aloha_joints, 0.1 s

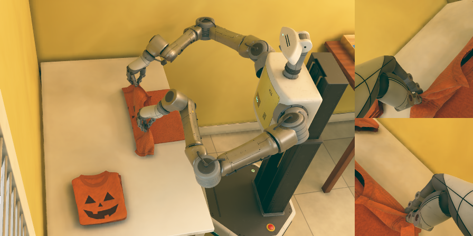R joints 44 66 -43 114 57 -64 37, 666 -301 898, 1 1 -100, 95 32 1, 0, tips 17 41 134, 26 52 135, 8 53 136, -11 52 132. L joints 66 32 -65 112 37 -88 76, 641 -19 897, 2 -1 -100, -98 19 -2, 0, tips 17 -42 135, 26 -54 136, 4 -51 135, -11 -51 132. Torso joints 645. Base. Camera 857 1284 2365, -18 -66 -72, -98 14 12
[1.150, 0.550, -1.140, 1.951, 0.639, -1.542, 1.329, 0.00, 0.017, -0.042, 0.135, 0.026, -0.054, 0.136, 0.004, -0.051, 0.135, -0.011, -0.051, 0.132, 0.776, 1.158, -0.753, 1.997, 0.986, -1.117, 0.647, 0.00, 0.017, 0.041, 0.134, 0.026, 0.052, 0.135, 0.008, 0.053, 0.136, -0.011, 0.052, 0.132, 0.645, 0.000, 0.000, 0.000]

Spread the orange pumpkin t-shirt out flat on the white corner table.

[1.184, 0.536, -1.114, 1.879, 0.686, -1.548, 1.310, 0.00, 0.023, -0.081, 0.114, 0.019, -0.031, 0.124, 0.006, -0.040, 0.128, -0.011, -0.052, 0.132, 0.837, 1.123, -0.763, 1.934, 1.007, -1.157, 0.642, 0.00, 0.022, 0.078, 0.115, 0.019, 0.031, 0.124, 0.005, 0.040, 0.129, -0.011, 0.052, 0.132, 0.645, 0.000, 0.000, 0.000]
